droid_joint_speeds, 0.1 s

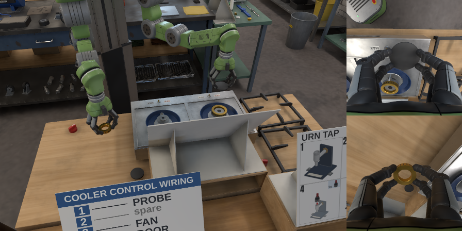R joints 19 -25 90 52 111 158 2, 448 -325 156, 0 0 -100, -1 100 0, 33, tips 19 -23 146, 18 26 146, -18 26 146, -18 -24 146. L joints 9 2 76 35 119 149 -10, 551 267 164, 0 -1 -100, 51 86 0, 49, tips 19 32 146, 18 -33 147, -18 -32 147, -18 35 146. Torso joints 708. Base. Camera 1208 -577 880, -58 47 -66, 64 77 -1

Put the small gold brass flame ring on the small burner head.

[-0.67, 0.20, -0.18, 0.03, -0.16, 0.18, 0.51, 0.86, 0.000, 0.000, 0.000, 0.000, 0.000, 0.000, 0.000, 0.000, 0.000, 0.000, 0.000, 0.000, 0.00, 0.00, 0.00, 0.00, 0.00, 0.00, 0.00, 0.73, 0.000, 0.000, 0.000, 0.000, 0.000, 0.000, 0.000, 0.000, 0.000, 0.000, 0.000, 0.000, 0.000, 0.000, 0.000, 0.00]
